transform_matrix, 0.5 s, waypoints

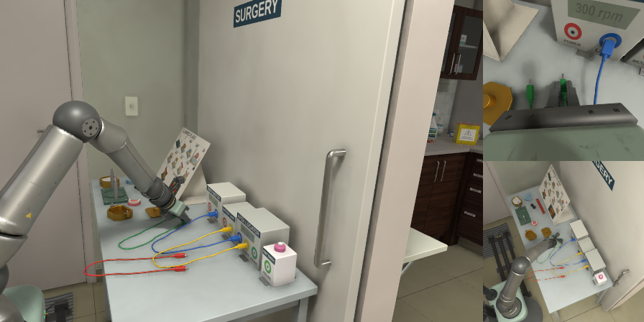R 595 323 17, 61 29 -74, 42 -91 0, 11. Camera 232 -765 549, 46 85 -25, 88 -46 5
matrix: 0.671 0.423 0.609 0.595 0.312 -0.906 0.285 0.323 0.672 -0.002 -0.740 0.017; gripper: 0.011

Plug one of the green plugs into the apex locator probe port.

matrix: 0.682 0.393 0.617 0.597 0.289 -0.920 0.266 0.307 0.672 -0.002 -0.741 0.048; gripper: 0.000
